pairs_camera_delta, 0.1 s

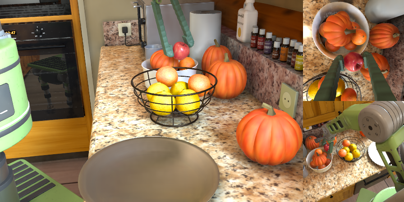R 96 -194 1103, 33 80 50, 87 -47 18, 59. Camera 434, -4 -92 -39

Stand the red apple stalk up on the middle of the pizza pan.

position x=-19 y=-8 z=-33 rotation rx=-0.5 ry=-2.5 rz=+0.3 grip=-7
